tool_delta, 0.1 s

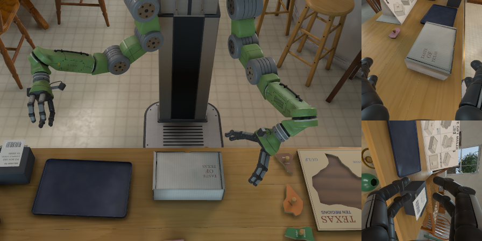R -459 1087 850, 15 34 -93, -9 -93 -35, 43, tips 18 -30 147, 18 29 146, -18 30 146, -18 -30 147. L 233 1070 690, -76 58 -27, -33 0 94, 126, tips 18 94 133, 18 -93 134, -18 -94 134, -18 93 134. Base. Camera 1216, 3 78 62, 100 -4 0

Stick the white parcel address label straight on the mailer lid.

R450498491490494491501t500500500i500500500m500500501r500500500 L500500500t500500500i500499500m500500500r500500500 B500500500
